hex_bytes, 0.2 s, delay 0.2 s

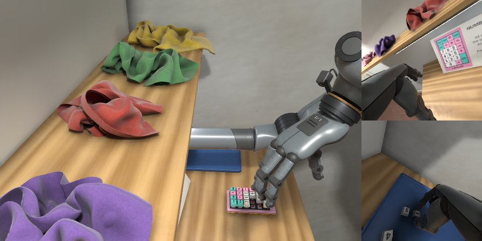R -4 689 1047, 0 100 0, 36 0 93, 10, tips 17 28 124, 25 64 125, 6 43 75, -13 40 66. L 181 381 483, 0 100 0, 95 0 32, 96, tips 17 13 122, 29 -106 123, 6 -107 125, -18 -107 121. Camera 715, -1 47 88, 100 3 0

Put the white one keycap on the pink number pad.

7F67FF804800800800E54800800800800800800800800800800800800800800800800800800000800800800800800800800800800800800800
